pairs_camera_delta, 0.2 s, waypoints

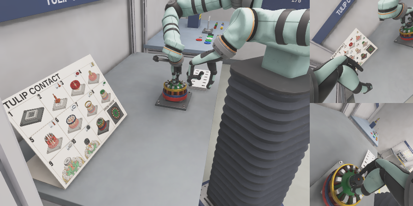R 100 -114 1068, 0 86 51, 38 -47 79, 23, tips 13 15 105, 13 63 106, 5 36 62. L 131 -56 661, -1 86 51, 95 17 -27, 25, tips 13 -13 104, 13 -66 106, 5 -36 62. Base. Camera 563, 1 -86 -51

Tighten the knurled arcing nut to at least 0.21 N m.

R: position x=-1 y=+0 z=+0 rotation rx=+0.2 ry=-22.6 rz=-12.9 grip=-1 thumb thumb_x=+0 thumb_y=+0 thumb_z=+0 middle middle_x=+0 middle_y=+0 middle_z=-1 | L: position x=+0 y=+0 z=+0 grip=+1 thumb thumb_x=+0 thumb_y=-1 thumb_z=+0 index index_x=+0 index_y=+1 index_z=+0 middle middle_x=+0 middle_y=+0 middle_z=+0 | base forward=+0 left=+0 turn_left=+0.0
